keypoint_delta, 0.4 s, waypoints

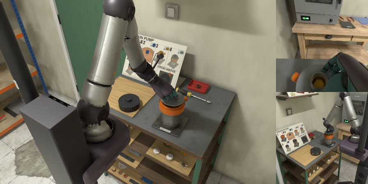R 143 699 849, 41 86 29, 57 0 -82, 26, tips 15 17 124, 14 72 125, 7 45 62, -10 42 56, -22 42 51. Base. Camera 896, -2 62 79, 100 4 0

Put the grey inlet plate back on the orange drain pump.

R500518499508500488490501513t501515497i502485497m500500500r500500500l501500500 B500500500
